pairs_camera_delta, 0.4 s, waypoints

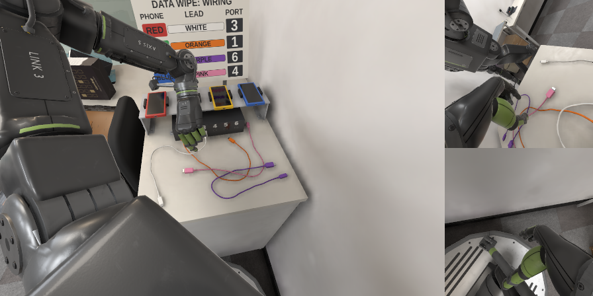R 190 801 661, -39 18 90, 71 68 17, 96, tips 15 -12 123, 21 106 124, 4 106 125, -13 107 122, -28 104 102. L -81 -18 565, 29 64 71, 14 -76 64, 20, tips 15 -22 124, 15 -72 125, 6 -44 74, -10 -41 66, -22 -39 59. Base. Head 37 50. Camera 1432, 0 -64 -77

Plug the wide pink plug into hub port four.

R: position x=+0 y=+0 z=+0 thumb thumb_x=+0 thumb_y=+0 thumb_z=+0 index index_x=+0 index_y=+0 index_z=+0 ring ring_x=+0 ring_y=+0 ring_z=+0 | L: position x=-5 y=+4 z=-8 rotation rx=-0.1 ry=+19.1 rz=+22.6 grip=-1 thumb thumb_x=+0 thumb_y=+0 thumb_z=+0 index index_x=-1 index_y=+0 index_z=+0 middle middle_x=+0 middle_y=+1 middle_z=+0 ring ring_x=+0 ring_y=+0 ring_z=+0 little little_x=+1 little_y=+0 little_z=-1 | base forward=+0 left=+0 turn_left=+0.0
